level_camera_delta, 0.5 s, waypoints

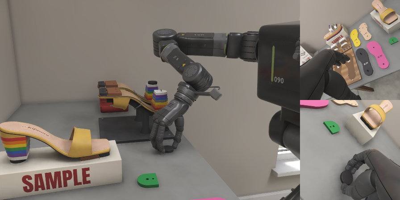R 56 328 680, -2 100 -1, -87 -2 -49, 31, tips 16 24 124, 24 70 126, 6 70 126, -10 43 56, -22 41 51. L 272 28 381, 0 100 0, 94 0 33, 96, tips 15 12 123, 21 -106 124, 4 -106 125, -13 -107 122, -28 -104 102. Base. Camera 343, 0 27 96, 100 -1 0

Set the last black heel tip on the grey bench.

R500501501500500500519t499487500i500506500m500508500r500498508l501498505 L500500500 B500500500
